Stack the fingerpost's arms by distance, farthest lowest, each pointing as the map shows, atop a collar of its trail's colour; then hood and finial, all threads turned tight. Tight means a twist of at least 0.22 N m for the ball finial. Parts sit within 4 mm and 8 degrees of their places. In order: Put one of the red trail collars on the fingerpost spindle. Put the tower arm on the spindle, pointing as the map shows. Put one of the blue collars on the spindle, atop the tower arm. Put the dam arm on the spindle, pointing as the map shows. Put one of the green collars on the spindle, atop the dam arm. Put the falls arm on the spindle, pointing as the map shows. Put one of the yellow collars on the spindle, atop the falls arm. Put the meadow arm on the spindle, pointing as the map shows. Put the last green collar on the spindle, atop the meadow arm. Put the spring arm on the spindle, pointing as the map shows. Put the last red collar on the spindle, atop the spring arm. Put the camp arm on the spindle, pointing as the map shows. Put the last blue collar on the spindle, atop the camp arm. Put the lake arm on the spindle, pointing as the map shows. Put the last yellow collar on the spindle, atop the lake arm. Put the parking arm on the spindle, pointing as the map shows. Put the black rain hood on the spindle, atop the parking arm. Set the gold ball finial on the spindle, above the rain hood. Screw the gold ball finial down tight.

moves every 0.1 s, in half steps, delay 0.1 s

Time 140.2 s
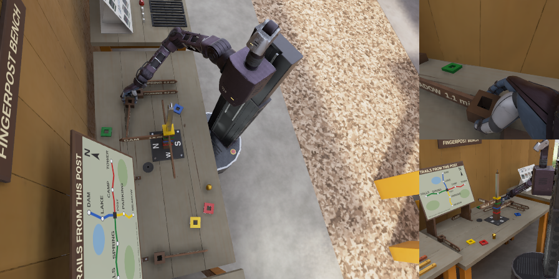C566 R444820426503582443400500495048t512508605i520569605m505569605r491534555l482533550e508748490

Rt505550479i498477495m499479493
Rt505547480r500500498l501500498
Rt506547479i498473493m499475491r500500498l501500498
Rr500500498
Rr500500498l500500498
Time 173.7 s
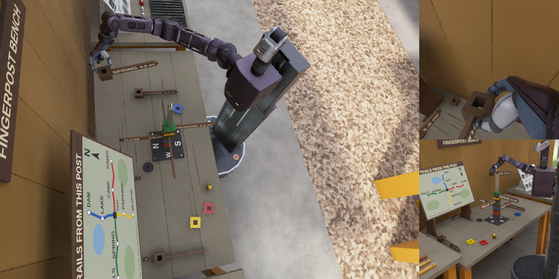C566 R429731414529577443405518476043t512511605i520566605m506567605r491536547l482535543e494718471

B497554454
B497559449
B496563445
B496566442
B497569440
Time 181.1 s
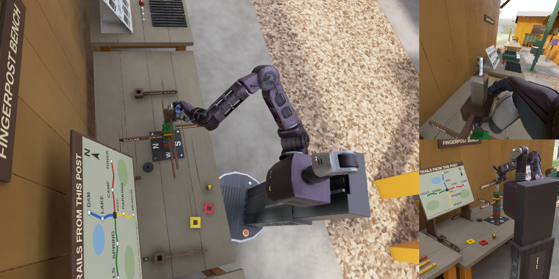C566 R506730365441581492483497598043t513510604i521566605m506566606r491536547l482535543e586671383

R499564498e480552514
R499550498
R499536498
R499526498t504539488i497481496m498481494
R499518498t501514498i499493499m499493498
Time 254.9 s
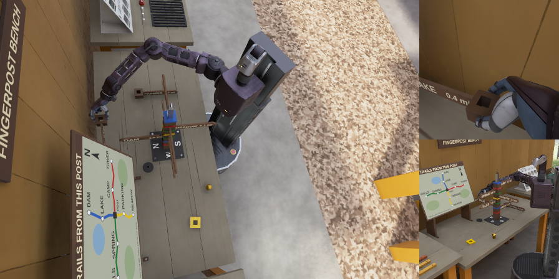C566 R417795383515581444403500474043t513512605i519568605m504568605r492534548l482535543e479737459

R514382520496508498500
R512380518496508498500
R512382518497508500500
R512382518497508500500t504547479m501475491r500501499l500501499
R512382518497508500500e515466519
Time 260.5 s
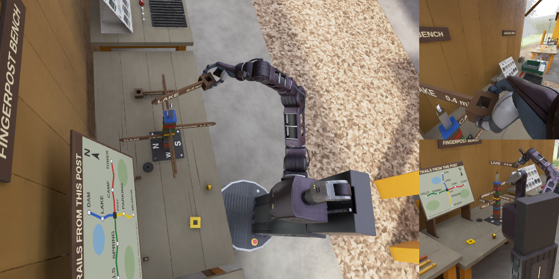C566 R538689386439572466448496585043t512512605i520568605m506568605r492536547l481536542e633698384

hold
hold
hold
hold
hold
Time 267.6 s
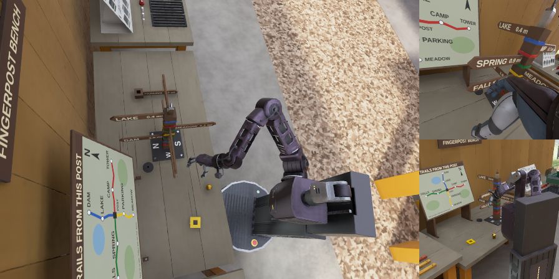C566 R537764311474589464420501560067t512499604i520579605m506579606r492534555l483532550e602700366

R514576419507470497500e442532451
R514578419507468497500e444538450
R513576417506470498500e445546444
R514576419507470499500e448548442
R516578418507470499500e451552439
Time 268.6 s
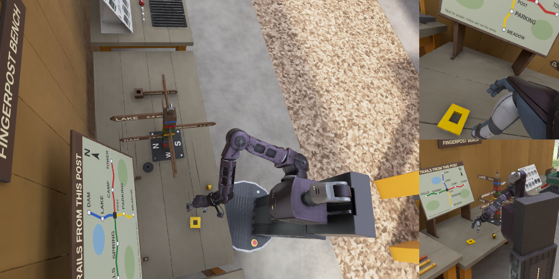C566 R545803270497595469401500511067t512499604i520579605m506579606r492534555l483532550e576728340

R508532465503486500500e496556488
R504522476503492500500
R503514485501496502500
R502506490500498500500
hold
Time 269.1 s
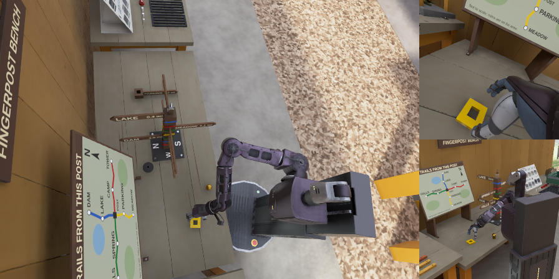C566 R547811262500596471400500500067t512499604i520579605m506579606r492534555l483532550e574741336

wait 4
R500500500
hold
hold
hold
R502512499
R502524499
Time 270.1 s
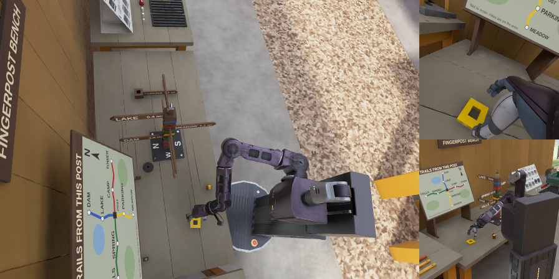C566 R547812262500596471400500500067t512499604i520579605m506579606r492534555l483532550e574741336

R503534497e504538505
R502538499t500507501i500495500m500495500e507550505
R502536499
R502528499t500506500i500495500
R502520499t500503500i500495500m500495500
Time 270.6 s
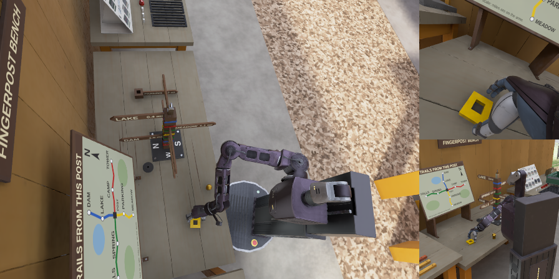C566 R547820262500596471400501500059t513504605i520575605m506575606r492534555l483532550e575750336

R502512499t500503500i500495500m500495500
Rt500504500i500495500m500495500
R502504499t500499500i500499500m499495500
R502504499500500500500m499495500
Ri500501500m499495500
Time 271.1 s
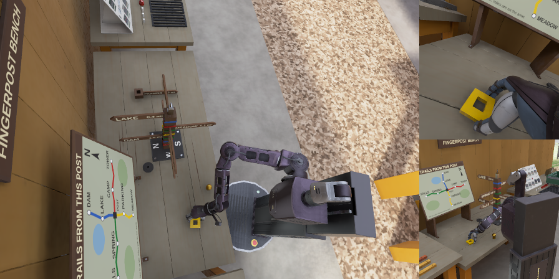C566 R547823262500596471400500500053t513506605i520571605m506571605r492534555l483532550e576753336

Rm500495500
Rm500495500
hold
Rt500505500i500497500m499497500
Rt501515500i499493500m499494499r500500498l500500498
Rt501523497i499489499m499489497
Rt501523497i499489499m499488497r500500497
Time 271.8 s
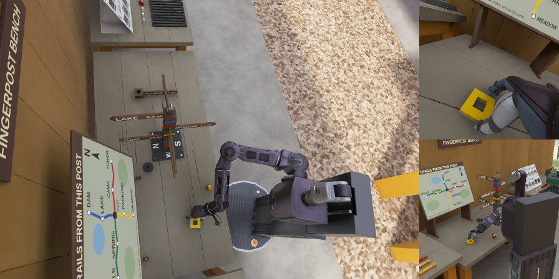C566 R546823262499596471400499500051t513507605i520570605m506570605r492534555l482532550e576753336

Ri499488498m499487497l501500498
Ri499488499r500500498
Rr500500498l501500498
Rr500500498l500500498
hold
R503500500r500500498l500500498
R504492499
R502478499
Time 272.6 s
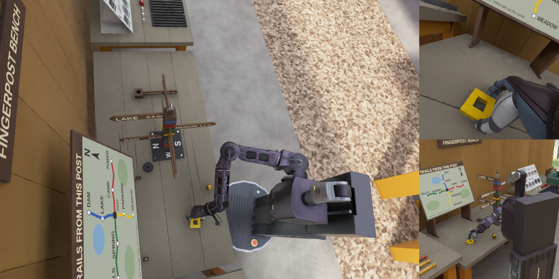C566 R547823262500596471400500500049t513508605i520569605m505569605r492534550l483533545e576753336

R500454497t500523497r499501498l500501499
R502432499e495450507
R501416502e496432511
R498404501e499428514
R498394504500502500500
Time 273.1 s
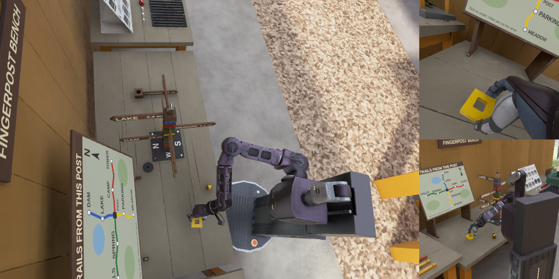C566 R547808262500596471400500500049t512508605i520569605m505569605r491535548l482534544e575743338

R498386504500504503500e508420516
R498384504e512418508
R498386504500504500500e516420510
R498386504500504500500e520424512
R499388506e523430510
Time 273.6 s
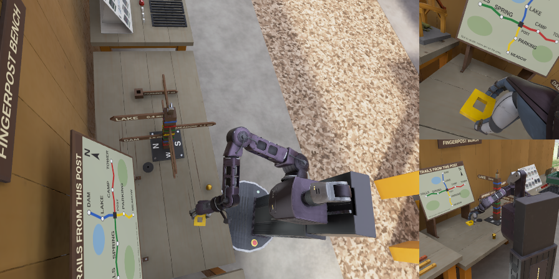C566 R546779263498595470400499503049t512508605i520569605m505569605r491535548l482534544e577723341

R498386504500504500500e526432510
R498386504498504501500e529432507
R498386504500504503500e537420501
R497386505e540424498
R497386505501504502500e539436497
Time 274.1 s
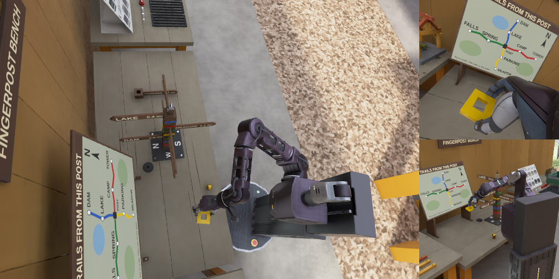C566 R545749265496595470400498506049t512508605i520569605m505569605r491535548l482534544e585705343

R495386507500504500500e543434493
R495386507500504500500e544436488
R495386507500504503500e546438483
R495388507501504502500e546442478
R492388506501504502500e552440468
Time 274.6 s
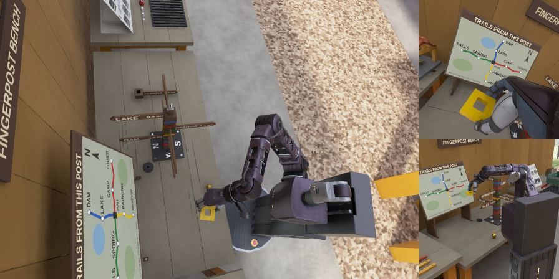C566 R543720267494595470401497510049t512508605i520569605m505569605r491535548l482534544e596688341

R492392506501504502500e543452465
R492398506e535462464
R492416506501504502500e526472466
R492432506e516482469
R494454502e511490478
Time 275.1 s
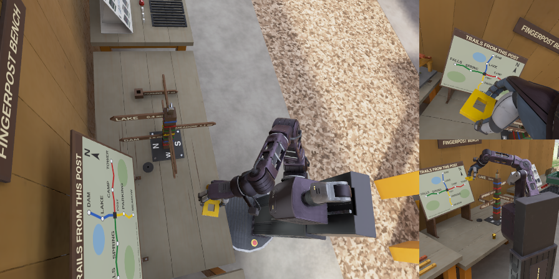C566 R541695270492595471401496513049t512508605i520569605m505569605r491535548l482534544e606676332

R496472501e507492484
R498488501
R500496500
hold
hold
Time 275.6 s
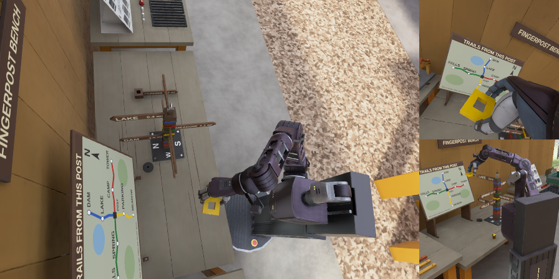C566 R540690270492595471401496513049t512508605i520569605m505569605r491535548l482534544e607675329

hold
hold
Rt502523496m500488498r500501499l500501499
R502500496
hold
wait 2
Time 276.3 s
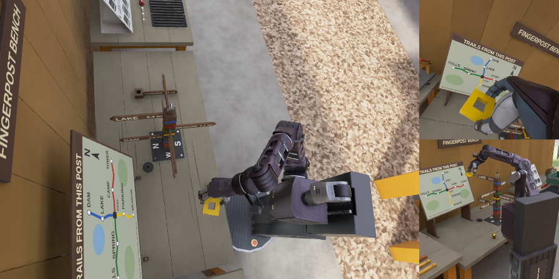C566 R541690270492595471401496513049t512508605i520569605m505569605r491535547l482535543e607675329

hold
B501496501
B503489504
B505481507
B508474510
B510466513
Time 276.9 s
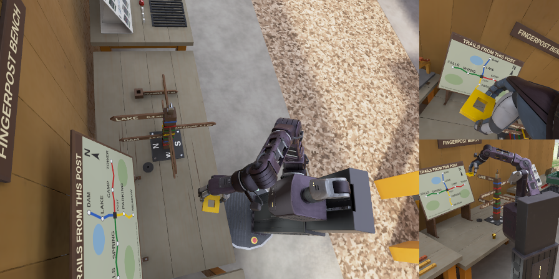C566 R540690273492596472401496512049t512508604i520569605m505569605r491535547l482535543e606675332

B512459516
B513453518
B515448520
B517443521
B519439523
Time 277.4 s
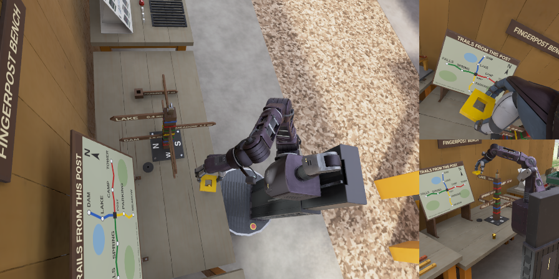C566 R537690290494596471400496505049t512508604i520569605m505569605r491535547l482535543e600675352

R498500501 B520435525
B520433526
B520432526
B521431526
B522430527
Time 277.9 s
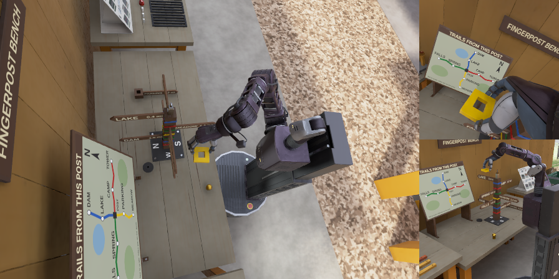C566 R530690315497595470400496496049t512508604i520569605m505569605r491535547l482535543e588675381

B521431527
B520432526
B519436524
B519439523
B517444522
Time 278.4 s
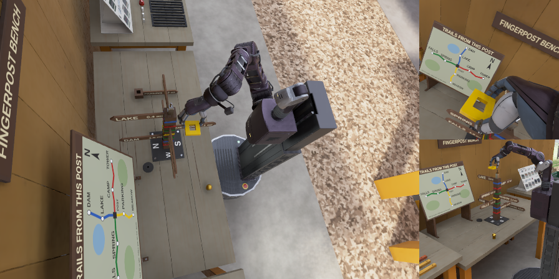C566 R521690340500595470401496487049t512508604i520569605m505569605r491535547l482535543e572675411

B515449520
B513454518
B511461515
B509468512
B507474509
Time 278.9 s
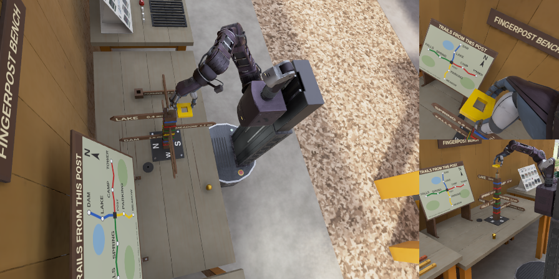C566 R514690356502595470402496480049t512508604i520569605m505569605r491535547l482535543e559675431

B505482507
B503490504
hold
hold
hold
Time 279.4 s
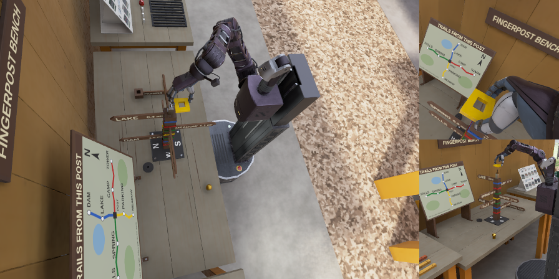C566 R512690359502595470402496478049t512508604i520569605m505569605r491535547l482535543e554675437

hold
hold
hold
hold
R495504504
R484510513500502497500
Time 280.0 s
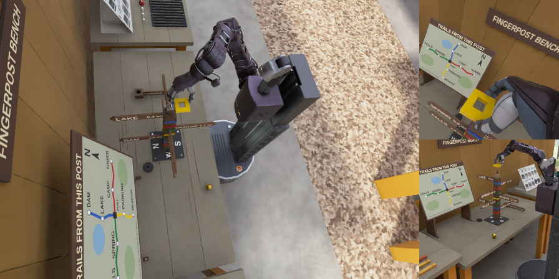C566 R512690359502595470402496478049t512508604i520569605m505569605r491535547l482535543e554675438

R472520523502502496500
R464526529502504493500
R467524526
R475520520
R484514513t503523496m499488498r500501500l500501500
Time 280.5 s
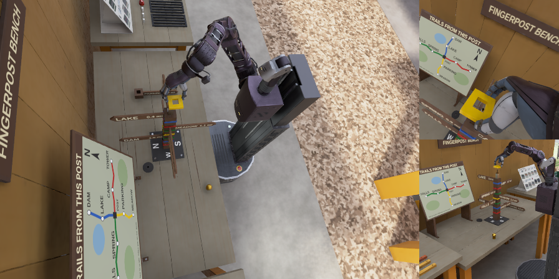C566 R506694365505596471402499480049t512508604i520569605m505569605r491535547l482535543e550677441

R492508506
R498504501
hold
hold
hold
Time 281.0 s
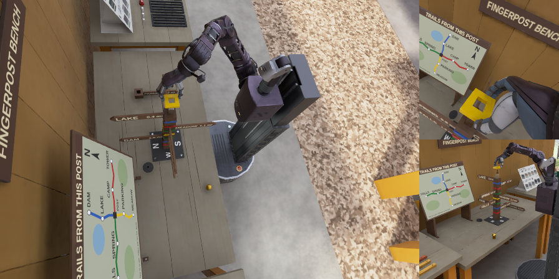C566 R502697367505596471402500481049t514508604i519569605m505569605r492536547l481535543e549679443

hold
R502512499499498506500t500523496
R503526500499496511500
R503538500
R502542499e498502517
R500534497
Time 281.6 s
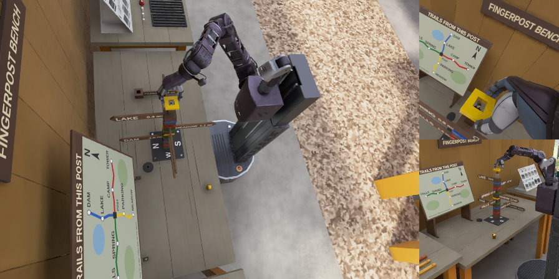C566 R502703367501596471402495479049t513508604i519569605m505569605r492536547l481535543e548679447

R503524497
R502516499
R502514499
R502516499
R503522497
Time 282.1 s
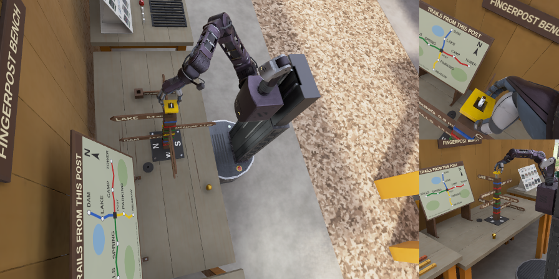C566 R502709367501596471402495479049t513508604i519569605m505569605r492536547l481535543e547680449

R503534497
R502540499t500523497m500488498
R502538499
R502528499t500517498i500491499m500491499
R503518500t500506500i500497500m500497500
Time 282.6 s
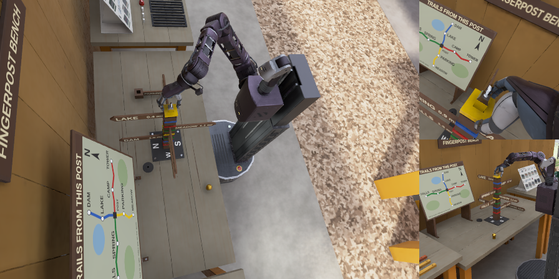C566 R502717367501596471402495479049t512508604i519569605m505569606r492536547l481535543e546682450

R503510500t500499500i500501500m500501500
Rt500497500i500503500m500503500
Rt500495500i500505500m500505500
Rt500491499i500510499m500510499r500499504l501498502
Rt500494500i500507500m500507499r500499503l501497503
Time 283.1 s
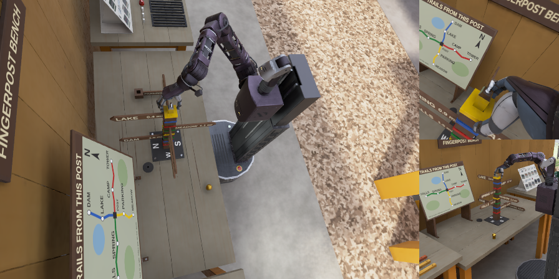C566 R502719368501596471402495479057t512504604i520573606m505573606r492536547l481535543e545682451

Rt500497500i500504500r500498506l500499503
R501496502t500501500r500500503l500499502
R499488508r500501503l500500502
R497480518t500501500r500500502e510494515
R496476527r500500502
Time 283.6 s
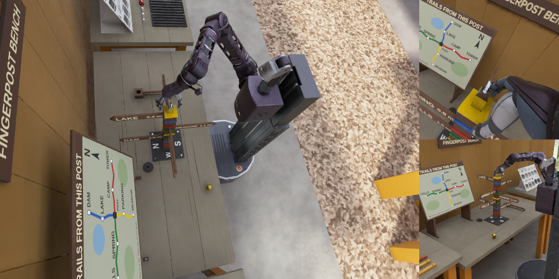C566 R502718368501596471402495479067t512500604i520579605m505579605r492535553l482533546e545682451

R488482533l500500501
R476494540499500498500r500499501l500500501
R458510552497500497500l500500501
R442524562495500497500l500500501
R431534571493500495500t500505500i500499500m500498500l501500502
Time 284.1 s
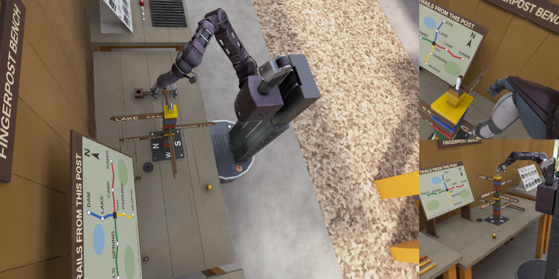C566 R496716378502595470402495479067t512500604i520579605m505579605r492534555l482533548e545684459

R430540575493500495500t501511500i500495500m500495500r500500499l501500500e479546550
R432548575493500495500t500501500i500498500m500499500r500500501l500500501e484546547
R437554574493500495500l500500501
R443562572493500495500r500500501
R447568571493502495500
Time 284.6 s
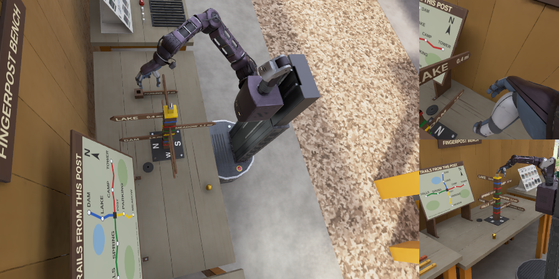C566 R477728399507593463402499479061t512503604i520577605m505577605r492534556l482533550e539697472

R453574569493502495500
R458580565493500498500
R462584564493500498500e495554535
R468588562493502498500
R471590560
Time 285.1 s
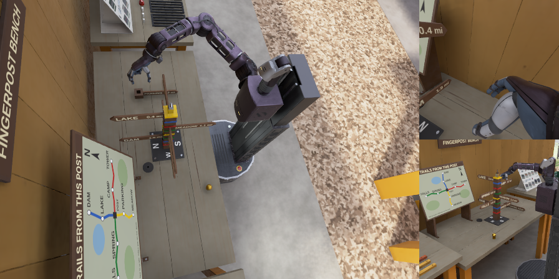C566 R465749417511590457402502479063t512502604i520577605m505578605r492534556l482533550e536712482

R476594556496500498500
R479596553494500499500
R483598549
R485600548497502503500e501552514
R488600546
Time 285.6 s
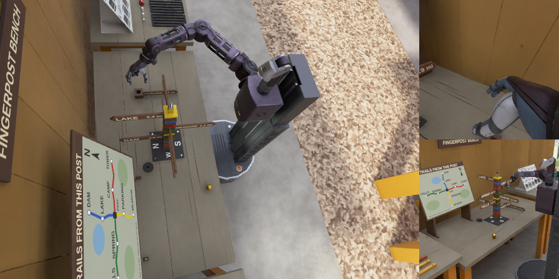C566 R459774431511588454402502479063t512502604i520577605m505578605r492534556l482533550e535728488

R490600544498502501500
R491600543497500500500
R492590540
R494578533498502501500
R495562525
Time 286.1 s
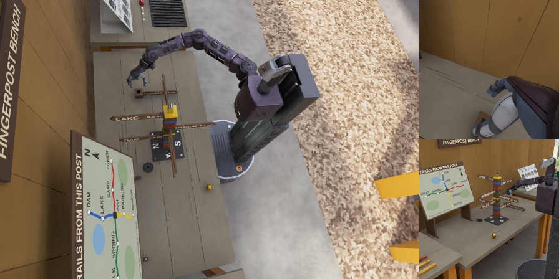C566 R456799442511587452402501480063t512502604i520577605m505578605r492534556l482533550e535743489

R497546518
R499530511
R499518506
R500508503
hold
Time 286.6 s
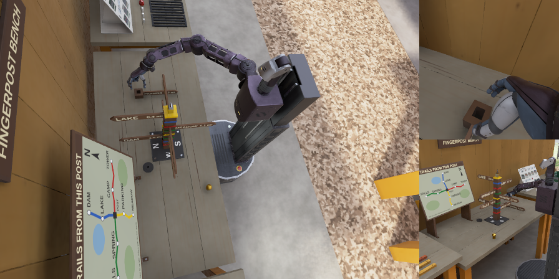C566 R455809446510587451402501481063t512502604i520577605m505578605r492534556l482533550e535751487

hold
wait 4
R504496499
hold
hold
hold
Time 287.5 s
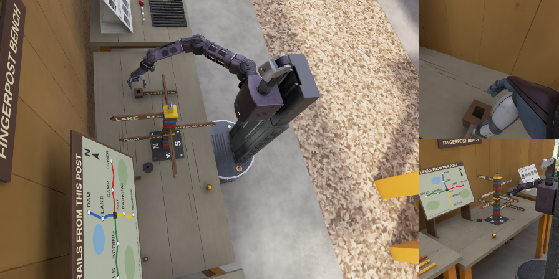C566 R455809446510587451402500481063t512502604i520577605m505578605r492534556l482533550e535751487

R500510497
R500524497
R502536499
R502540499t500506500i500495500m500495500
R502534499498500501500
R503528497t500506500m500495500
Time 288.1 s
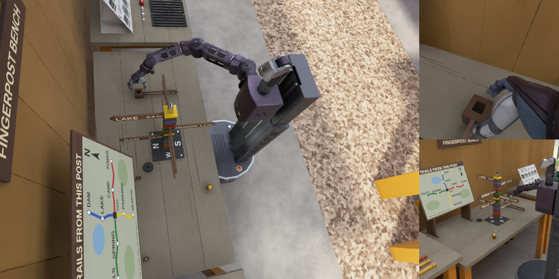C566 R455815446510587451402500481061t512503604i520576605m505577605r492534556l482533550e535756485

R503520500t500505500i500496500m500495500
R503512497t500505500i500495500m500495500
Rt500505500m500495500
Rt500499500i500495500m500495500
Rt501509500
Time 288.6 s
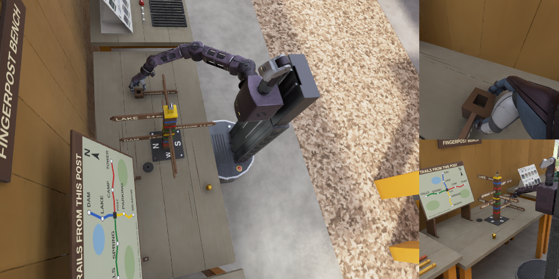C566 R455820446510586451402500481047t512509604i520569605m505569605r492534556l482533550e535760483

Rt502528494i499487498m500488497r500500498l500500498
Rt504545484i498480496m500481494
Rt505548480i498477494m499478492r500500497l501500498
Rt505548479i498474493m499476491l501501498
Rr500500498
Rr500500498l500500498
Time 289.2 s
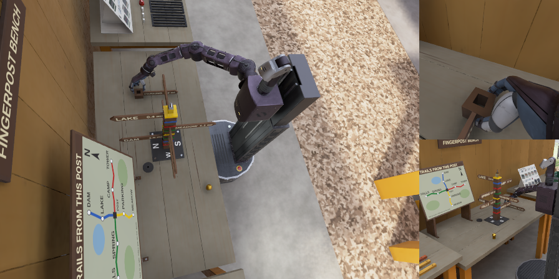C566 R455820446510586451402500481043t513512604i520568605m505568605r492534553l482533548e535760483

R502492499r500500498l500500498e496490501
R502482499
R502462499r500500498l500500498
R502440499
R503418497
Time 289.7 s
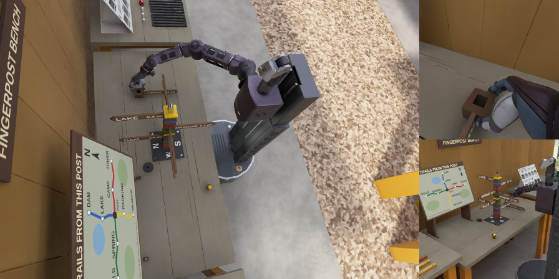C566 R455817446510587451402500481043t512512605i520568605m505568605r492534550l482534545e534757484

R508406494r500501498l500501499
R512394490
R518388488500498497500e513432526
R520382486e512428518
R519380485r499501499l500501499
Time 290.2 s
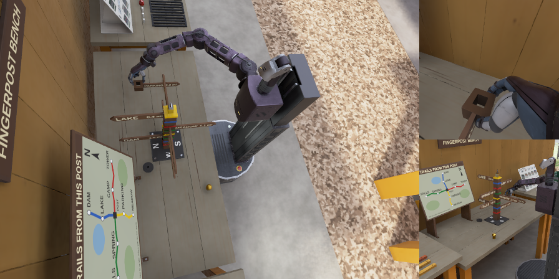C566 R456793445510587451402500481043t512512605i520568605m505568605r492535548l482534544e537742491

R519382485
R520384484
R522384482
R523384481e511452501
R525384480500498497500e508448494
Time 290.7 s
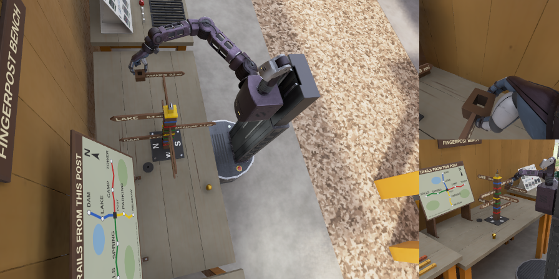C566 R461764441511587451402501480043t512512605i520568605m505568605r491535547l482535543e541728495

R526384479e507446489
R527386476
R529388472
R534392462
R538400449
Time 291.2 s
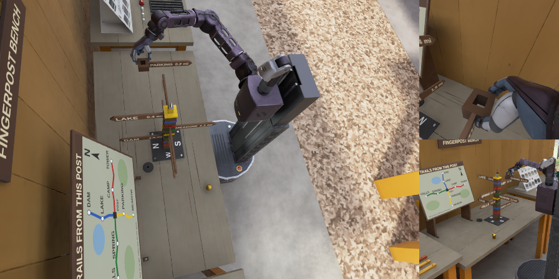C566 R467735436512587451402502480043t512512605i520568605m505568605r491535547l482535543e543715492

R542410435e503448472
R545418425499500498500t508547478r500501500e504446466
R547426418e504450463
R547434413e502452458
R548440410
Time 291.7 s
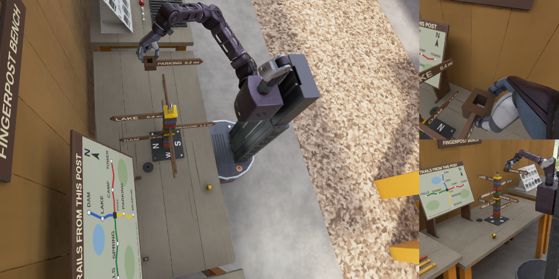C566 R478712419512586451402503480043t513512605i520568605m505568605r491536547l482535543e544701484

R550444406500500500500
R550448403
R549454401e506454441
R549460401
R547464400500502500500
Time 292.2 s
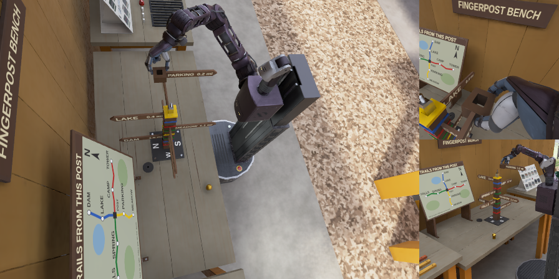C566 R490699395512587452402503480043t514512605i520568605m505568605r491536547l482535543e544690471

R544474405
R537484416t504547479m499476492
R531492431e508480452
R524498447e508486465
R517502463e504492476
